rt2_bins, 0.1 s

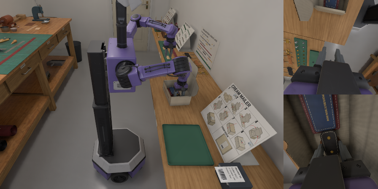R 482 -26 37, 1 1 -100, 100 3 1, 51. L 440 279 247, 0 0 -100, -100 0 0, 31. Base. Camera 44 -1055 841, 11 79 -60, 99 -11 5

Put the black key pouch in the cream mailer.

0 128 128 128 128 128 128 72 128 128 128 128 128 128 170 128 128 128
